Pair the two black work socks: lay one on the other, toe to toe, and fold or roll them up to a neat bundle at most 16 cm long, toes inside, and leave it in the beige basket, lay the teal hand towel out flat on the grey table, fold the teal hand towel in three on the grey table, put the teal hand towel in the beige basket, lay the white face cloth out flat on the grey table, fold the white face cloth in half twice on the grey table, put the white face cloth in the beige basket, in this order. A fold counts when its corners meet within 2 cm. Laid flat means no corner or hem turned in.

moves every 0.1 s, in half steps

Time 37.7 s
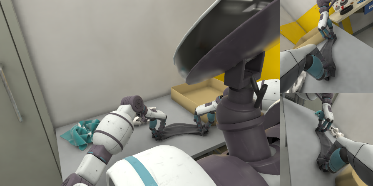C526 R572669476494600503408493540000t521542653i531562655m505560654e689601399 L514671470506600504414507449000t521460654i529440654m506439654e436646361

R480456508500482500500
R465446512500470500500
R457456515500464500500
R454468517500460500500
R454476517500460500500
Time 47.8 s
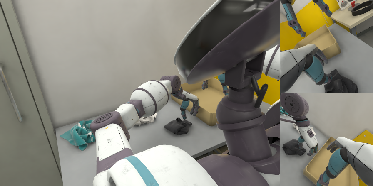C526 R594626499500600500443500582119t521486652i530629653m505630655e691588400 L560661497500600500414500449045t521475653i530409654m506409654e465609397

R493502496 L496406505501496498500e476398517
R483508494500502500500 L469404491501492498500
R468516489 L435428484500486500500
R455520487500504500500 L409454478500480500500
R450524484500506500500 L392474474498476499500e399480457
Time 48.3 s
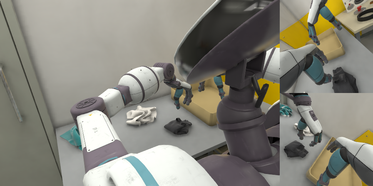C526 R587629497500600500445500583119t521486652i530629653m505630655e689591402 L546643494500600501420500439045t521475653i530409654m506409654e452592396

R448524483500506500500 L389478472498476499500e400478453
R451524483500506500500e478520523 L391478473498476499500e408480451
R449526482498504499500e477522524 L393480472498476499500e415500447
R450524484500506500500 L392476474500476500500
R448526483500506500500 L392480471500476500500
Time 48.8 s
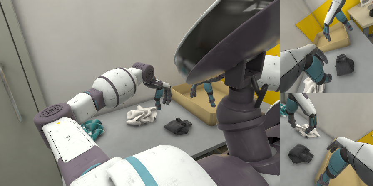C526 R574636493500600500450500586119t521486652i530629653m505630655e684596408 L519638487500600501435501424045t521475653i530409654m506409654e429590383

R450524484 L392478471498476499500
R449524482500504500500 L393478472498476499500e432482442
R451524483500506500500 L392476474497476501500
R451524483500506500500 L392478474499476502500
R450526484501506498500 L393480472499476502500
